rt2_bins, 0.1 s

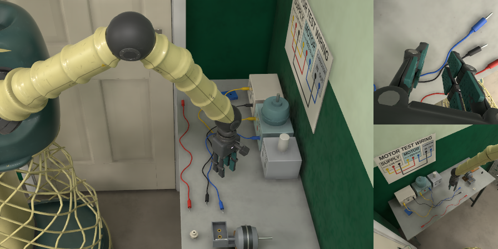R 748 -278 92, 1 1 -100, -88 -47 -1, 36. Camera 457 -1335 1323, 11 72 -69, 99 -15 0

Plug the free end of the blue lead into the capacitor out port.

0 123 113 125 128 128 112 173
